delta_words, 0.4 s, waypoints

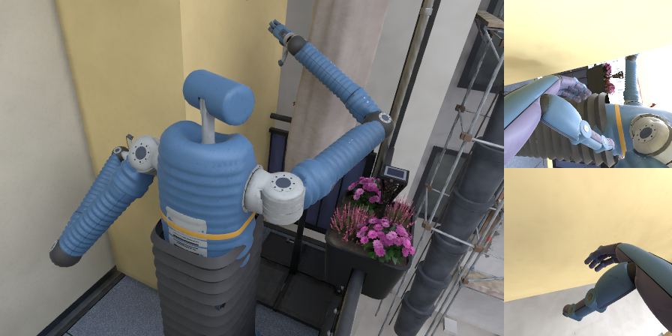R 156 282 1677, 14 31 94, -72 -63 31, 93, tips 15 -13 141, 23 95 142, 6 95 142, -10 96 137. L -375 741 1216, 53 -33 -78, -82 -44 -37, 99, tips 15 16 141, 23 -98 142, 6 -99 142, -10 -99 137. Camera 1863, 3 52 85, 100 -6 0

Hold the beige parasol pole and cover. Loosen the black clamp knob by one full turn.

R left 16 down 46 away 85 tipaway 10 cw 3 tipright 2 close 1t500500500i500499500m500500500r500500500 L right 68 down 94 near 4 tipnear 23 ccw 9 tipleft 5 open 1t500500500i500500500m500500500r500500500
